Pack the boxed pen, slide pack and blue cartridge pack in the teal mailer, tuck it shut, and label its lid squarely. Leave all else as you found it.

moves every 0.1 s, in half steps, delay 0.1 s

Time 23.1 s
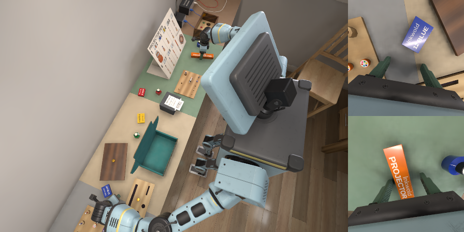C568 R566775496500600500508500600072e612682448 L419773224491599510574500567080e497694208

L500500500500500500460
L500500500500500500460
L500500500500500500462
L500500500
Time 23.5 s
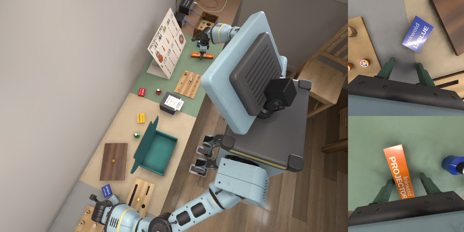C568 R566775496500600500508500600072e612682448 L419774224491599510574500567059e497694208

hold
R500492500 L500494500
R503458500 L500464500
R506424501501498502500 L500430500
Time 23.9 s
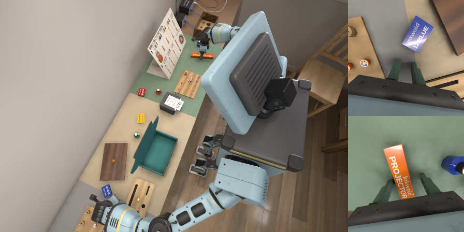C568 R566774496500600500508500600072e612682448 L419773224491599510574500567028e497694208

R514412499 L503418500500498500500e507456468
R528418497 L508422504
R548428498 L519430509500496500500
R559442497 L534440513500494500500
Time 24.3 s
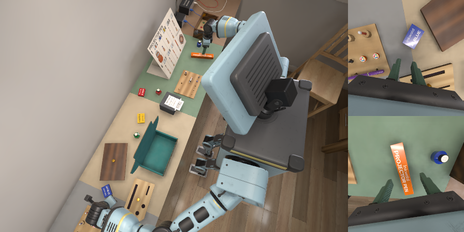C568 R569757496500600501507499600072e623673448 L420757225490599510573500568028e498685201

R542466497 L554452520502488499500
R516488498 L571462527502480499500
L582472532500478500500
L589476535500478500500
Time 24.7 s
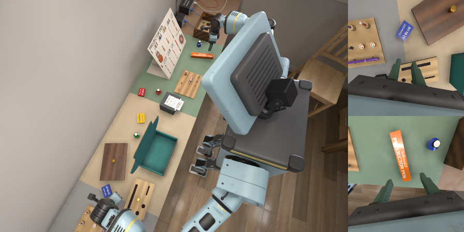C568 R577749495500600501507499600072e632669447 L429747228489599510568500573028e506680190

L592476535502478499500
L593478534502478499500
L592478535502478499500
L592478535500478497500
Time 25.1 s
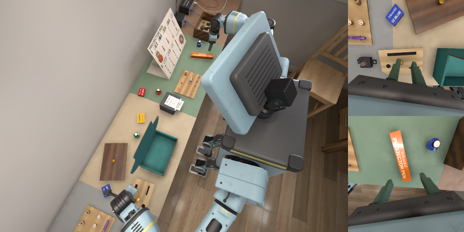C568 R577749495500600500507500600072e632669447 L451740236487599507553501585028e515674181

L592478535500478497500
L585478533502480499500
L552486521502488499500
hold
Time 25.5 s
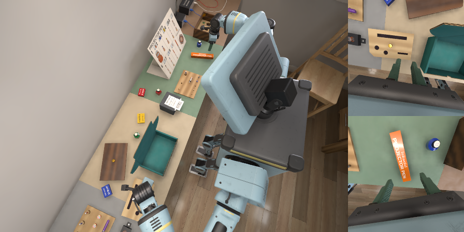C568 R577749495500600500507500600072e632669447 L471735243487599505539500592028e521670177

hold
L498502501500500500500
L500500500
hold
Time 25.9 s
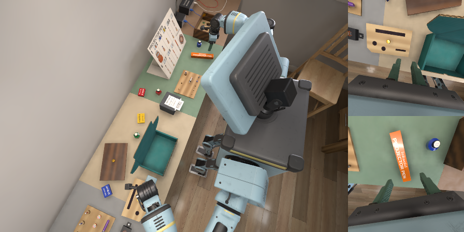C568 R577749495500600500507500600072e632669447 L473735244487599505537500593028e521670177

R497506500 L493502497500502500540
R486530498 L462508485500512500540
R472558495 L430516471499522498540
R465570493 L409520467499526498534
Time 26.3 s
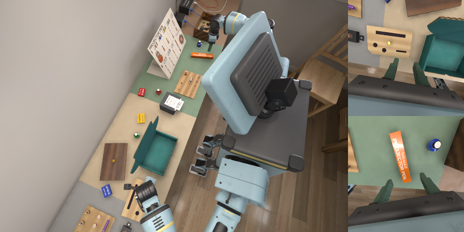C568 R577750495499600500507500600072e630670447 L472735244487599505539500592039e521670177

R471568494 L405520470500528500500
R480560497e461520504 L408520475501528502500e463516527
R490552497 L410518481501528502500
R494548499500500500500 L411518485500528500500
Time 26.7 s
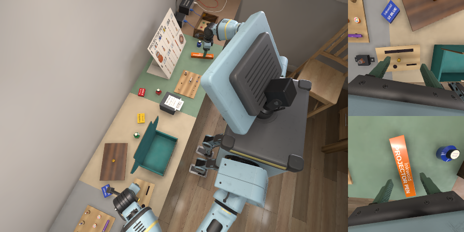C568 R570766494500600500507500600072e621676448 L450740236489599508558499581080e514675182

R500546500 L411520490498528501500
R500528500 L409520494498528501500
L410518495498526501500
L415518495500524500500
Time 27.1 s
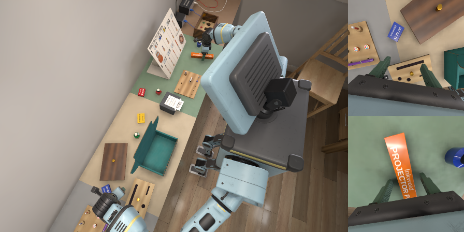C568 R569775494500600500507500600072e616679448 L430744234492599511575499567080e503680193

L422518494500524500500
L444512498500516503500
L473504500498508504500
L492500499
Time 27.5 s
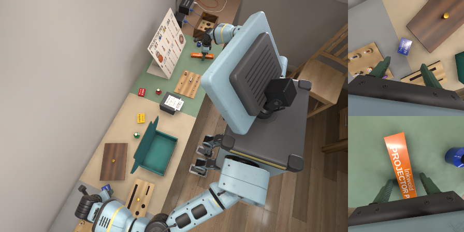C568 R569775494500600500507500600072e616679448 L414748233494599513584499554080e493684209

hold
hold
L498500501
R500500500500500500460
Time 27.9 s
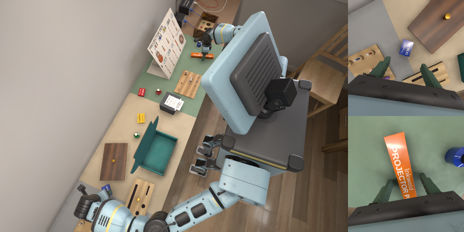C568 R570775494500600500507500600072e616679448 L413748233492599512585500553080e492684210

R500500500500500500460
R500500500500500500460
R500500500500500500468
hold
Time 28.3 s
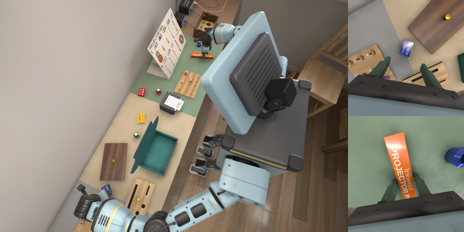C568 R570775494500600500507500600045e616679448 L413748233492599512585500553080e492684210

hold
R500498500 L500502500
R498470501 L495524506499504498500
R497434500500502500500 L491554514500508497500
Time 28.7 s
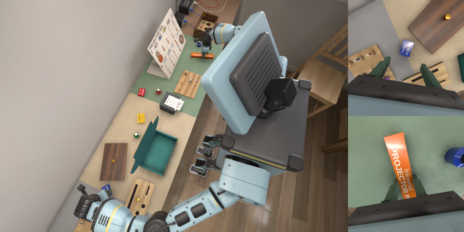C568 R570774494500600500507500600034e616679448 L413748233492599512585500553080e492684210

R498416497 L488570518502510499500
R497416492 L489570515500510500500
R496428478499496498500 L493562510
R493442463497490500500 L495552506
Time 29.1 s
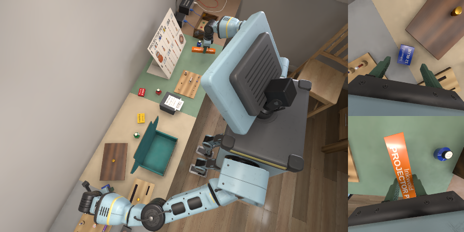C568 R569756493500600500508500600034e624673448 L411763237495599513589499546080e489690221

R487458441498482501500 L497546502
R482474420500476500500 L498544501
R478484405500472500500 L500530500
R478490398500470500500
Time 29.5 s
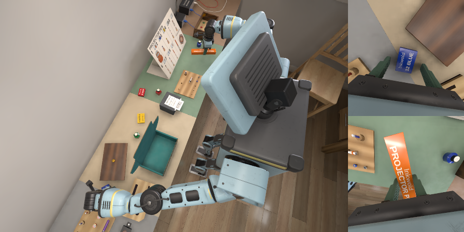C568 R565748478500600500493500600034e631669447 L410773238494599513589499546080e487694234

R479492395500470500500
R477492396497472500500
R478492398497472500500
R478492398500472500500
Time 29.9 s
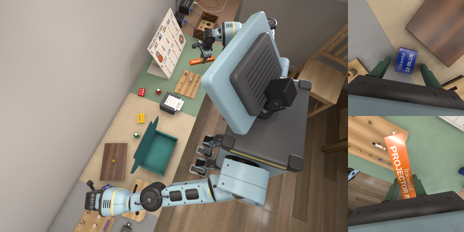C568 R560746455500600500471500596034e633668446 L410774237494599512589499546080e486694237

R478492398500472500500
R475490397497470500500
R477490396497470500500e461508508
R477492396500472500500e451508508 Le501500492
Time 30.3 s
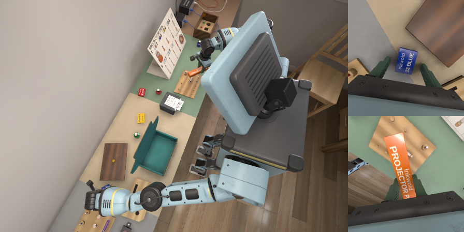C568 R555744433500600500450500587034e629670447 L410774237494599512589499546080e486694237

R476492399500472500500
R478492398500470500500
R478490398500470500500
R478492398500472500500
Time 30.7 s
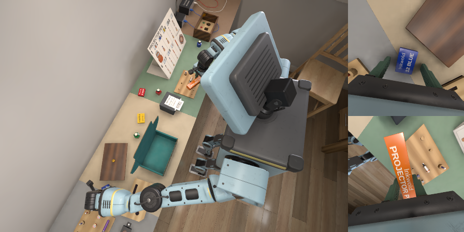C568 R551743413500600500434500576034e617673449 L410774237494599512588499547080e486694236

R477492396497472500500e404518493
R477490396497472500500e396516486 Le500500497
R478490398500472500500e392518477
R478492398500470500500e389518466
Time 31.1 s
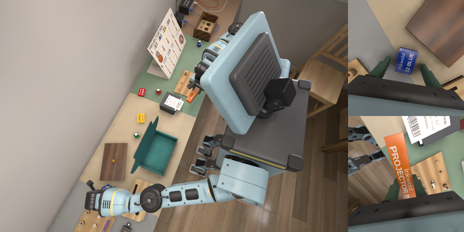C568 R545741387500600500418500557034e596677447 L410774237494599512589499547080e486694235

R479492402500472500500e391516458 Le500500500
R479492409500474500500
R486494436500482500500
R492496469498492501500
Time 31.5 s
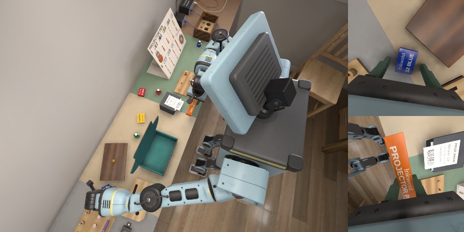C568 R540739367500600500408500539034e572681439 L410774237494599512588499547080e486694236

R499500491
hold
hold
hold
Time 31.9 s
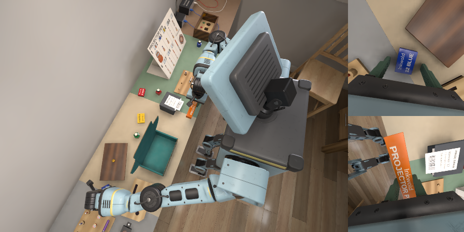C568 R540739364500600499408500538034e568681436 L410773238494599512589499546080e486694236

L500500500500500500460
L500500500500500500460
L502500499500500500460
L500500500500500500471
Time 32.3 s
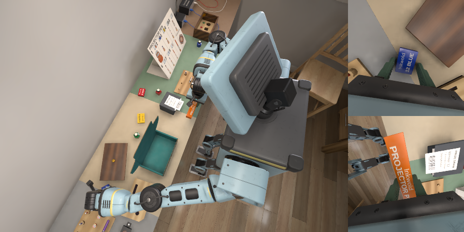C568 R540739364500600499408500538034e568681436 L410774238494599512589499547050e486694236

hold
hold
L500500500
L498482501
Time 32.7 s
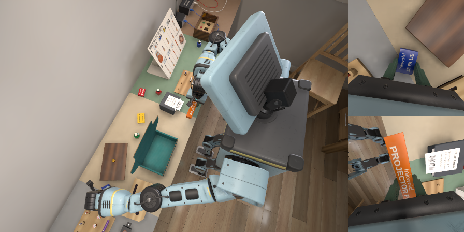C568 R540739364500600499408500538034e568681436 L410774237494599512589499547042e486694235

L500456500
L500442497
L504434499501502502500
R500500500 L507428500
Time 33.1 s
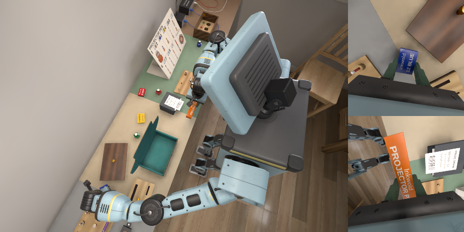C568 R540739364500600499408500538034e568681436 L410764237494599512589500546042e488691225

L519430496500498500500
L535440497502492499500
L554454496502486499500
L571466496502480499500
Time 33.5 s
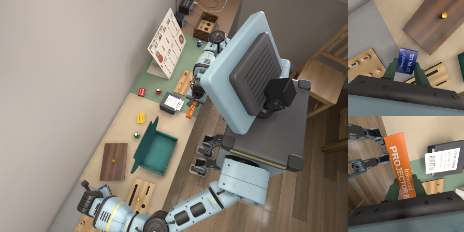C568 R540739364500600499408500538034e568681436 L416750237493599512587501549042e492685210

L585476495502476499500
L594480494502474499500
L600482495502474499500
L600484499502474499500
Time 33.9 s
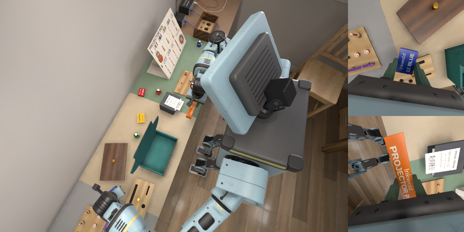C568 R540739364500600499408500538034e568681436 L435744235490599510577501564042e504681192

L600484502502474499500
L598484506502476499500
L597484509502476499500
L597484512500474497500
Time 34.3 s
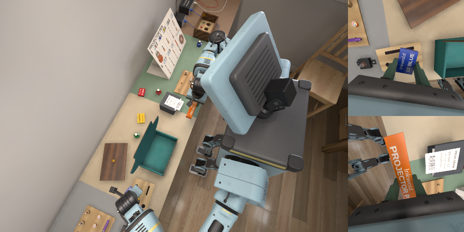C568 R540739364500600499408500538034e568681436 L457740236488599509563501577042e517674180

L598484513500474497500
L597484514502474499500
L594486514502474499500
L588486513500476500500
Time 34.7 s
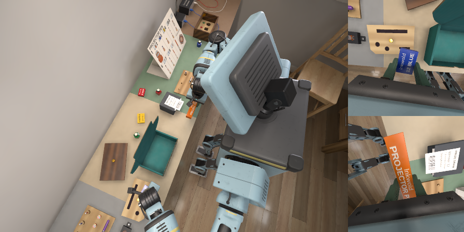C568 R540739364500600499408500538034e568681436 L478737239487599507547500588042e527666174

L561490510500484500500
L528496505
L508500501500498497500
hold
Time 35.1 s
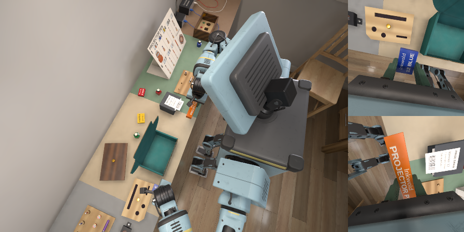C568 R540739364500600499408500538034e568681436 L489735240486599505538500592042e532662172

hold
hold
B501503500
B504509500
B506517500
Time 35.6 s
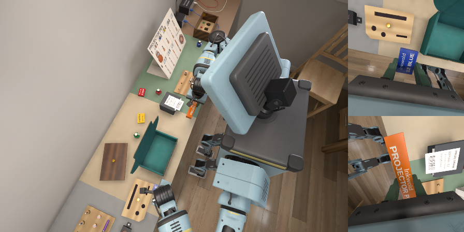C568 R540739364500600499408500538034e568681436 L489735240487599505538500593042e532662171

B508524501
B510529501
B511531501
B511531500
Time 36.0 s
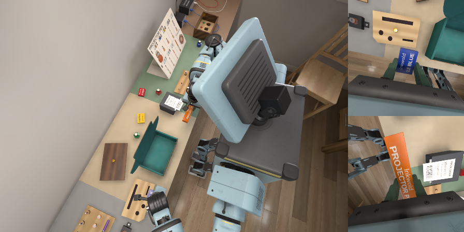C568 R534739358500600499407500538034e561681428 L484735234487599505537500593042e526662163

B510530500
B509526501
B507520501
B505514500
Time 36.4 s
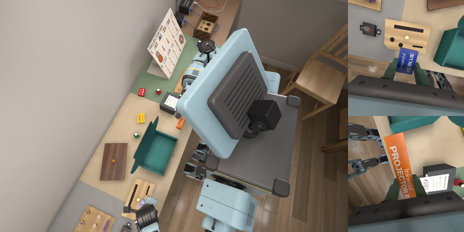C568 R523739346500600500407500538034e552681418 L473735221487599505537500593042e517662153

hold
hold
hold
hold
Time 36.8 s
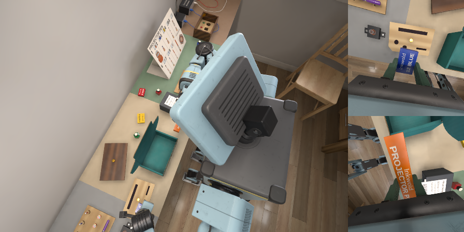C568 R521739343500600500407500538034e549681415 L471735218487599505537500593042e514662150

hold
hold
hold
hold
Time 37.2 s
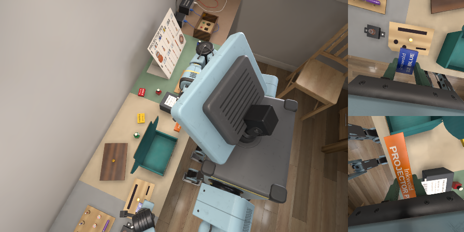C568 R521739343500600499407500538034e549681415 L471735219487599505537500593042e514662150

R482506461
R461512422
R453514406
R454512405
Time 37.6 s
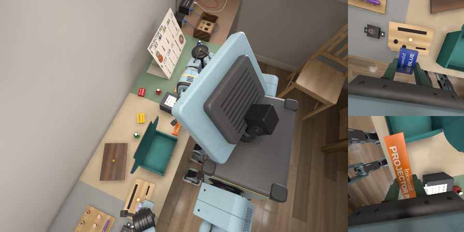C568 R517740335500600500407500538034e540684408 L471735219487599505537500593042e514662150

R457512408
R458514410
R457514408e446508411
R455514409
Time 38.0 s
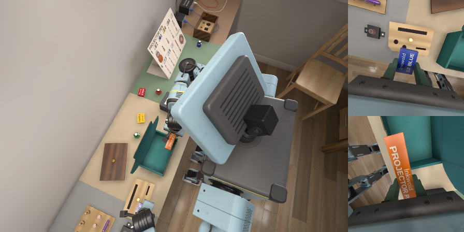C568 R508743317500600500407500538034e525688389 L471735219487599505537500593042e514662150

R457512413
R463512421
R474506450
R488502479
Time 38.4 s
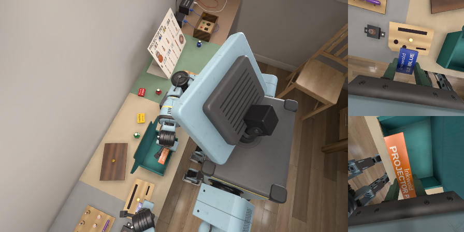C568 R499746297500600500407500538034e516690370 L471735219487599505537500593042e514662150

R497500495
hold
R500500500
hold
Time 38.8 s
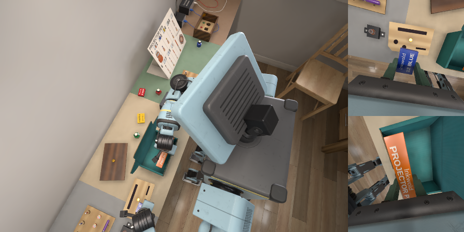C568 R496746293500600499407500538034e515690367 L471735219487599505537500593042e514662150

R498506501
R488532504502500499500
R480562507
R485574506
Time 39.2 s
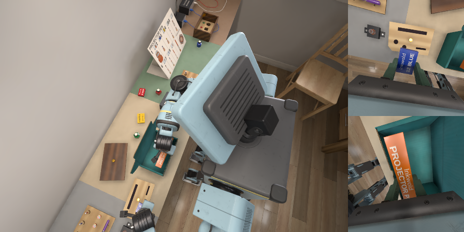C568 R495751293500600500407500538034e516691367 L471735219487599505537500593042e514662150

R492572503
R498566501
R500558500e507522493
R500548500
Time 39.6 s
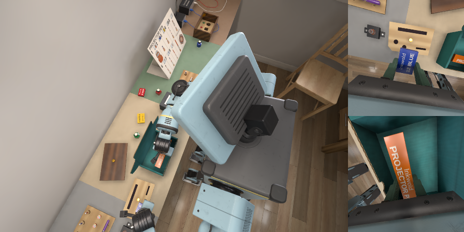C568 R493767294501600500407500538034e518699365 L471735219487599505537500593042e514662150

R500536500
R500520500
R500510500
hold
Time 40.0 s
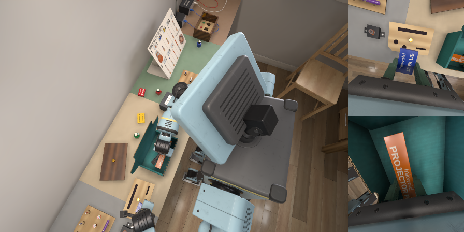C568 R493773294500600500407500538034e519702364 L471735219487599505537500593042e514662150

hold
hold
R500498500500500500511
hold
